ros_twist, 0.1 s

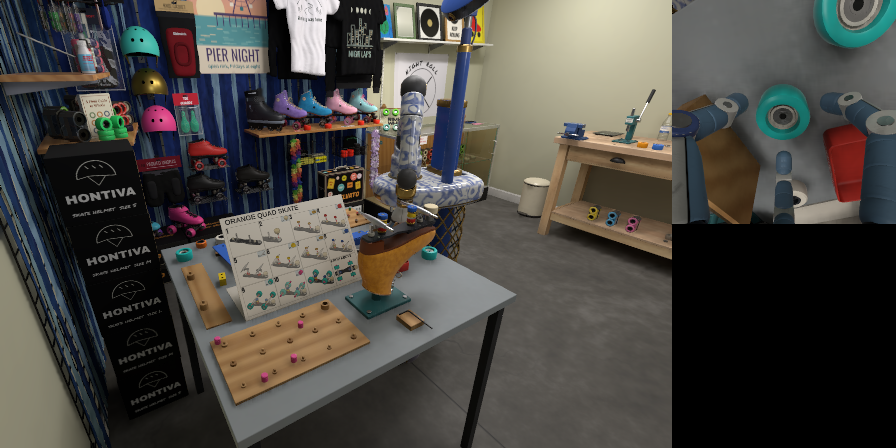R 277 324 809, 0 -1 -100, 70 72 -1, 76, tips 0 -46 147, 40 23 147, -40 23 147. Base. Camera 1002 1356 1424, -36 -84 -40, -92 40 0

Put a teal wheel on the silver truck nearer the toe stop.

twist: {linear: {x: 0.002, y: 0.005, z: -0.038}, angular: {x: 0.00, y: 0.00, z: 0.00}}
gripper: {position: 0.076}
thumb: {thumb_x: 0.000, thumb_y: 0.000, thumb_z: 0.000}
index: {index_x: 0.000, index_y: 0.000, index_z: 0.000}
middle: {middle_x: 0.000, middle_y: 0.000, middle_z: 0.000}
cmd_vel: {linear: {x: 0.000, y: 0.000}, angular: {z: 0.00}}
